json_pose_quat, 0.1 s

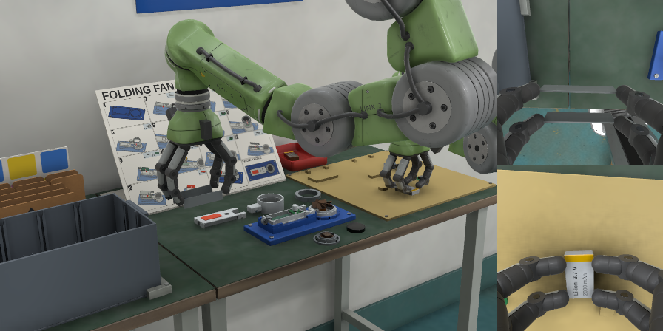R 385 -356 792, 0 0 -100, 13 99 0, 22, tips 18 -19 130, 18 18 130, -18 19 130, -18 -19 130. L 471 209 930, 0 0 -100, -21 -98 0, 75, tips 18 43 146, 18 -48 146, -18 -46 146, -18 46 146. Base. Camera -369 913 1327, 68 -67 -31, -71 -70 -3
{"right": {"position": [0.385, -0.356, 0.792], "rotation": [0.002, 0.065, 0.998, -0.001], "gripper": 0.022, "thumb": [0.018, -0.019, 0.130], "index": [0.018, 0.018, 0.130], "middle": [-0.018, 0.019, 0.130], "ring": [-0.018, -0.019, 0.130]}, "left": {"position": [0.471, 0.209, 0.930], "rotation": [0.002, 0.994, -0.105, -0.001], "gripper": 0.075, "thumb": [0.018, 0.043, 0.146], "index": [0.018, -0.048, 0.146], "middle": [-0.018, -0.046, 0.146], "ring": [-0.018, 0.046, 0.146]}, "base": [0.000, 0.000, 0.000]}

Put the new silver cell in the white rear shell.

{"right": {"position": [0.385, -0.355, 0.807], "rotation": [0.002, 0.063, 0.998, -0.001], "gripper": 0.007, "thumb": [0.018, -0.015, 0.128], "index": [0.018, 0.011, 0.127], "middle": [-0.018, 0.012, 0.127], "ring": [-0.018, -0.012, 0.126]}, "left": {"position": [0.471, 0.208, 0.930], "gripper": 0.061, "thumb": [0.018, 0.039, 0.146], "index": [0.018, -0.043, 0.146], "middle": [-0.018, -0.042, 0.146], "ring": [-0.018, 0.043, 0.146]}}
